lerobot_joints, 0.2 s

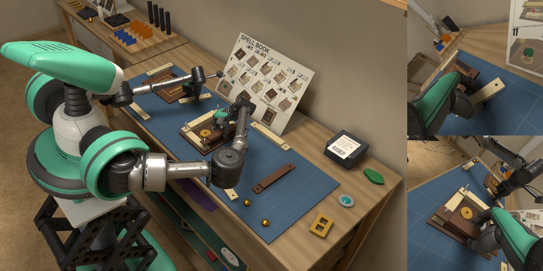R joints 87 36 -88 77 113 -62 -58, 545 -74 59, 2 -1 -100, -1 100 -1, 25, tips 15 25 124, 24 65 125, 6 66 125, -10 40 64, -21 39 57. L joints 61 12 -43 64 3 -106 91, 629 206 26, 0 1 -100, -35 -94 -1, 26, tips 15 -26 124, 24 -67 126, 6 -68 125, -10 -40 63, -21 -39 57. Torso joints 259. Base. Camera -193 -859 1081, 46 56 -70, 77 -63 0
{"right_j1.pos": 86.9, "right_j2.pos": 36.2, "right_j3.pos": -87.9, "right_j4.pos": 77.2, "right_j5.pos": 113.2, "right_j6.pos": -61.8, "right_j7.pos": -58.5, "right_grip.pos": 26, "right_thumb_x.pos": 15.1, "right_thumb_y.pos": 25.3, "right_thumb_z.pos": 124.0, "right_index_x.pos": 23.9, "right_index_y.pos": 65.4, "right_index_z.pos": 125.2, "right_middle_x.pos": 6.1, "right_middle_y.pos": 65.8, "right_middle_z.pos": 124.9, "right_ring_x.pos": -9.6, "right_ring_y.pos": 40.4, "right_ring_z.pos": 64.0, "right_little_x.pos": -21.3, "right_little_y.pos": 39.3, "right_little_z.pos": 57.3, "left_j1.pos": 60.5, "left_j2.pos": 12.4, "left_j3.pos": -43.3, "left_j4.pos": 63.8, "left_j5.pos": 3.1, "left_j6.pos": -105.7, "left_j7.pos": 91.1, "left_grip.pos": 28, "left_thumb_x.pos": 15.1, "left_thumb_y.pos": -26.0, "left_thumb_z.pos": 124.2, "left_index_x.pos": 23.9, "left_index_y.pos": -67.3, "left_index_z.pos": 125.8, "left_middle_x.pos": 6.2, "left_middle_y.pos": -67.7, "left_middle_z.pos": 125.4, "left_ring_x.pos": -9.8, "left_ring_y.pos": -40.1, "left_ring_z.pos": 63.4, "left_little_x.pos": -20.9, "left_little_y.pos": -39.4, "left_little_z.pos": 57.3, "t1.pos": 258.8, "forward.pos": 0.0, "left.pos": 0.0, "turn_left.pos": 0.0}

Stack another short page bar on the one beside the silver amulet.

{"right_j1.pos": 86.0, "right_j2.pos": 36.0, "right_j3.pos": -87.9, "right_j4.pos": 76.6, "right_j5.pos": 113.1, "right_j6.pos": -61.3, "right_j7.pos": -59.3, "right_grip.pos": 25, "right_thumb_x.pos": 14.8, "right_thumb_y.pos": 25.1, "right_thumb_z.pos": 124.8, "right_index_x.pos": 23.6, "right_index_y.pos": 64.9, "right_index_z.pos": 125.7, "right_middle_x.pos": 6.1, "right_middle_y.pos": 65.9, "right_middle_z.pos": 124.8, "right_ring_x.pos": -9.7, "right_ring_y.pos": 40.6, "right_ring_z.pos": 63.9, "right_little_x.pos": -21.0, "right_little_y.pos": 39.3, "right_little_z.pos": 57.8, "left_j1.pos": 60.5, "left_j2.pos": 12.3, "left_j3.pos": -43.3, "left_j4.pos": 63.7, "left_j5.pos": 3.1, "left_j6.pos": -105.6, "left_j7.pos": 91.1, "left_grip.pos": 25, "left_thumb_x.pos": 15.0, "left_thumb_y.pos": -27.1, "left_thumb_z.pos": 124.3, "left_index_x.pos": 23.7, "left_index_y.pos": -65.6, "left_index_z.pos": 125.5, "left_middle_x.pos": 6.2, "left_middle_y.pos": -67.4, "left_middle_z.pos": 125.2, "left_ring_x.pos": -9.9, "left_ring_y.pos": -40.3, "left_ring_z.pos": 63.6, "left_little_x.pos": -20.6, "left_little_y.pos": -39.4, "left_little_z.pos": 57.3, "t1.pos": 258.9, "forward.pos": 0.0, "left.pos": -0.1, "turn_left.pos": 0.0}
